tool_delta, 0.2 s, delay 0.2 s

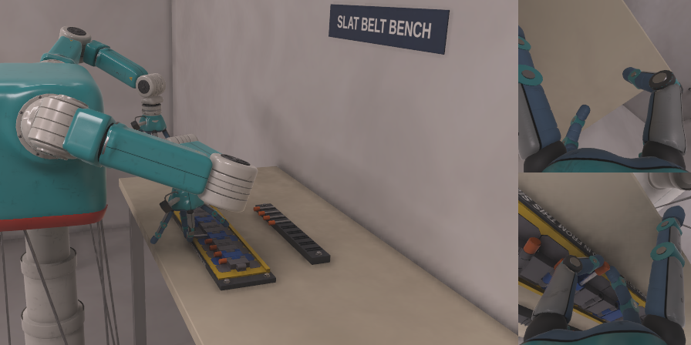R -154 557 1319, 6 100 2, -37 0 93, 8, tips 0 -11 123, 84 0 118, 0 11 123, -95 0 109. L -316 480 1776, 1 100 0, -93 1 -36, 62, tips 0 37 123, 97 0 108, 0 -38 123, -96 0 108. Base. Camera 586, 1 29 96, 100 -3 0

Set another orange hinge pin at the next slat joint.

R497500500500500500492t500501500i501500500m500498499r500500500 L500500500t500500500i500500500m500500500r500500500
